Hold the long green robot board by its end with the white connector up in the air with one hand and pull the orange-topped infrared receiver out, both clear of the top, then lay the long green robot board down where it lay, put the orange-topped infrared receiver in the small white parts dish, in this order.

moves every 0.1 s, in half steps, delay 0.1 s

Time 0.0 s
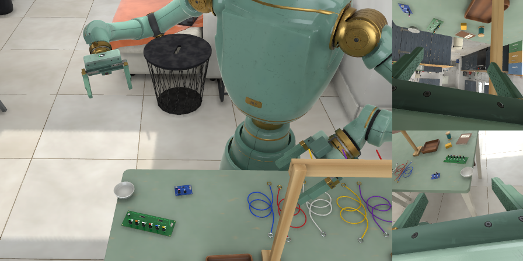C542 R437660473527544414404507473110e464657576 L551657381422559480516488402110e658646416

hold
R500498500 L500502500
Re497506500 L500510500e504496496
Re494512500 L500518500e507498493
R500498500e492518500 L500526500e508506491
Re490522499 L500530500e507514493
R501496501e489526497 L500534500e507520493
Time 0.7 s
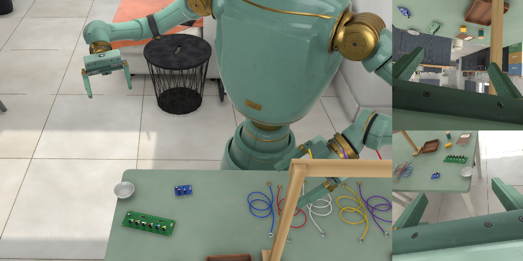C542 R437660473527544414404507473110e462659576 L551661381422559479516488402110e660646415

Re487528496 L500538500e507524493
R500498500e486528495 L501538499e505526494
Re487528493 L501536501e505526494
Re487526493 L501532501e504524496
Re489522495 L501528501e503522497
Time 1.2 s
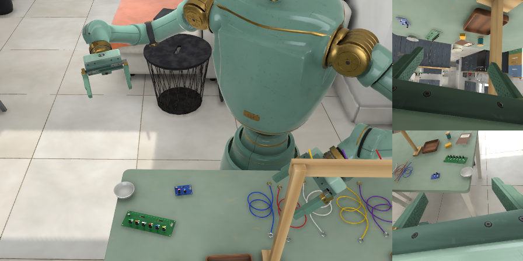C542 R437660473527544414404507473110e459666575 L551671380422559480516488402110e661652414

R500500500e493516496 L501522501e503518497
R500502500e494512497 L501514501e501512499
Le501504499
hold
hold
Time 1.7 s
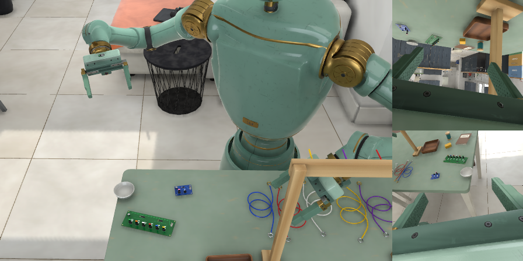C542 R437660473527544414404506473110e457670574 L551676381422559480516488402110e662656413

hold
R504500493503498503460 L480508506514490497460
R508500483504496507460 L459518514530476495460
R510500469507494513460 L441524516542460496460
R513498460512492517460 L430526519552448500460
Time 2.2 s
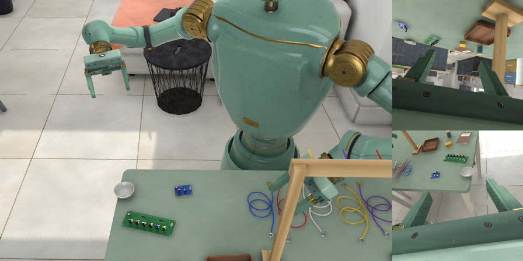C542 R437660471527546415404505472078e455668573 L547678382425563480524497403070e657659409

R517494453512490519460 L426522518555440503461
R518494449512488519481 L425518515553438506500
R518492449512488519500 L430514513550438509500e400538477
R517490453510488518500 L434514512548438510500e428482457
R516490454508488518500e462464447 L439512509548440510500e444440436
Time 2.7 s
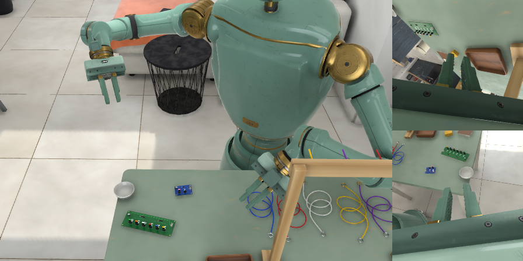C542 R442660459526560424408493463020e442652567 L528684386434571475567539437014e629676402

R516490451508488518500e470506430 L442514506548440510500e443432438
R517492447508488515500 L442516506548440507500e431448454
R520490444508486515500 L442514506545440502500e417468471
R521490443508486518500 L446514507545442496500e410482484
R520490441506488522500 L449514507545444493500e413478487
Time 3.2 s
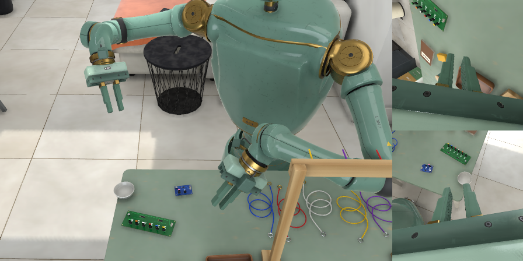C542 R445658447525568431413484453020e433650548 L513687388443578474581558495014e611664389

R518492443506492522500 L452514504542446490500e418464485
R520494444505492524500 L455514501538448486500e419454487
R520496444505492524500 L455514501535450483500e419448492
R518498446505494524500 L456512500533450482500e421446499
R517500447506496525500 L459512497529450481500e420448506
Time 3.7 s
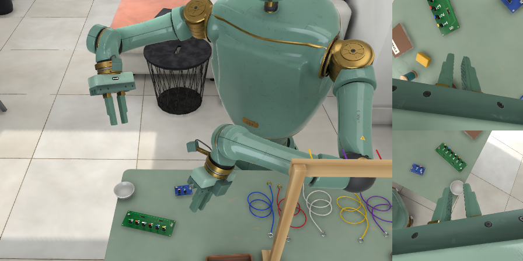C542 R451656430516578439424470442020e430649526 L498692389465592483571538559014e588654386

R517504453508496527500 L460512495525452479500e417462518
R516506457508496524500 L462510494522454477500
R513506463508496521500 L460510493519454474500
R512504473506498517500 L464510494515458476500
R509504481505498513500 L473508494509468481500
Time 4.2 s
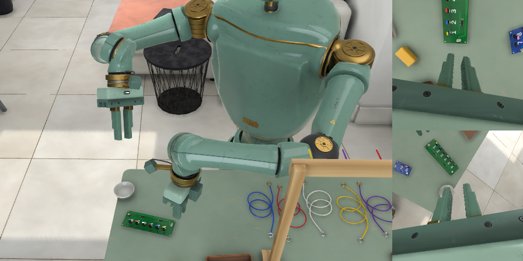C542 R455658417501584445434459437020e432643509 L487696387490599496542508590014e565645393

R507502490503500508500 L484502496505480489500
L494500497
L499500499499498499500
hold
hold
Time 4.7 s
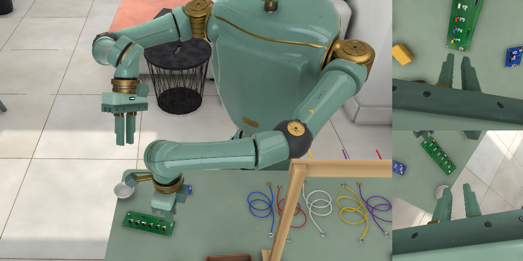C542 R456658415495585448437457435020e432641504 L483697386500600500527499596014e554642400

hold
hold
L501498501
hold
R501498501 L501498501
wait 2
L500522508500498503500
L499546513
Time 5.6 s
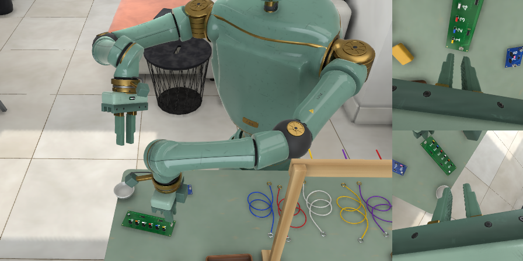C542 R456658415495585448437457435020e432641505 L483697387500600500527500596014e554642400

L497556511
L496548507501500501500
L493532507
L489516506
L490506505
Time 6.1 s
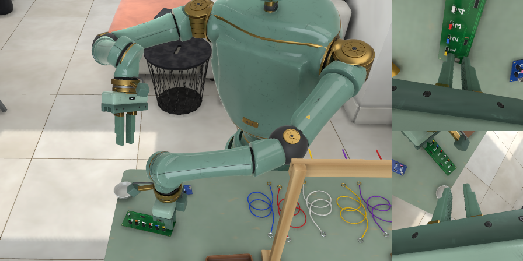C542 R456658415495585448437457435020e432641505 L482709389499600501526499597014e554649402

L494504503
L500502500
hold
hold
L501500501
L501500501500500500486
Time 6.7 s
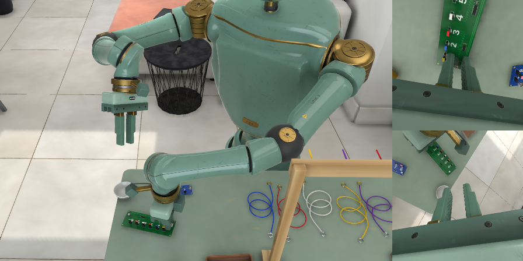C542 R456658415495585448437457435020e432641505 L481710389499600501526500597014e552649404

hold
hold
hold
L500496500499500501500
R500504497 L497476500497506506500
R501510493 L493452502496512510500
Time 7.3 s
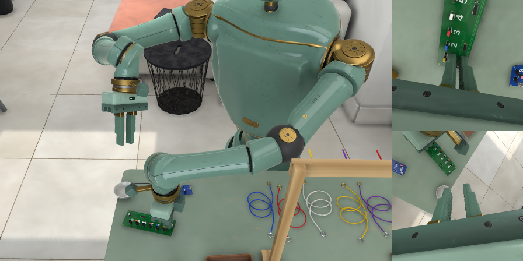C542 R456658415495585448437457435020e432641505 L481710389498600500526500597007e552649403

R501516490 L485434505491524519500
R501520487 L476432508487534526500
R501526484 L469440507484538529500
R500528483 L465450508482538530500
R500526486 L466460509478538529500e525496482
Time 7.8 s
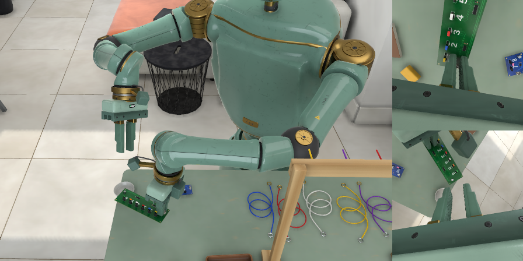C542 R456663412495585448437457435020e433643503 L476695390480598493546516587007e559645397

R500522489 L471462508477536528500e525494482
R500516492 L480466506481528523500
R501510493 L489474503485520516500
L496486502492512509500
L499494501
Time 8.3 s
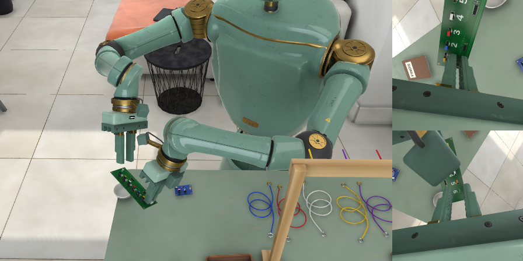C542 R455669408495585448437457435020e435646501 L469686392456589485562542567007e565645393

L500498500
hold
R500502500
R503514494501498499500
R504524487
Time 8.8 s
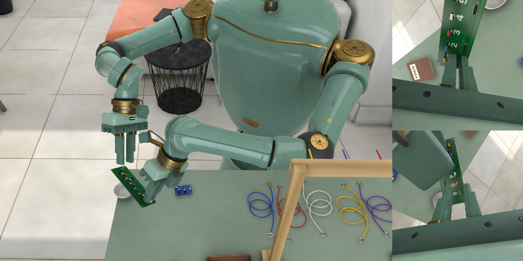C542 R455669408495585448437457435020e435646501 L469685392455588485563543565007e565645392

R504528484
R504526487
R503522489
R501518490
R500510494
